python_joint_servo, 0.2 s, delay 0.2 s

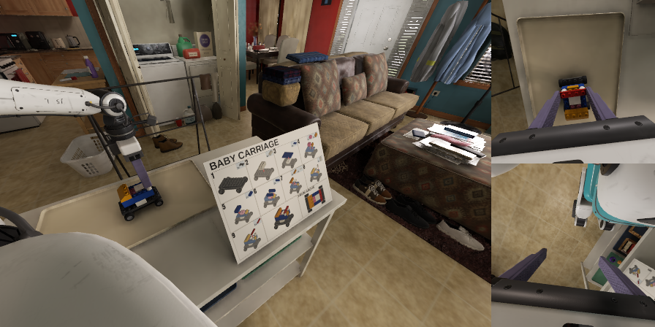R joints 114 52 -70 136 -51 104 -88, 242 -185 285, 0 0 -100, 0 100 0, 128. L joints 18 112 -40 97 -71 69 -24, 308 593 115, 0 1 -100, -28 -96 -1, 63. Torso joints 328. Base. Head 35 38. Camera 141 49 529, 65 45 -62, 57 -82 0
right.servo_j([1.982, 0.908, -1.229, 2.382, -0.897, 1.809, -1.538])
right.gripper.move(0.128)
left.servo_j([0.320, 1.953, -0.695, 1.685, -1.232, 1.203, -0.419])
left.gripper.move(0.063)
torso.move(0.328)
base.move(0.000, 0.000, 0.000)
head.move(0.611, 0.663)

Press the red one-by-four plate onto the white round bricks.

right.servo_j([1.982, 0.905, -1.230, 2.379, -0.897, 1.809, -1.537])
left.servo_j([0.317, 1.942, -0.704, 1.679, -1.236, 1.194, -0.423])
left.gripper.move(0.053)
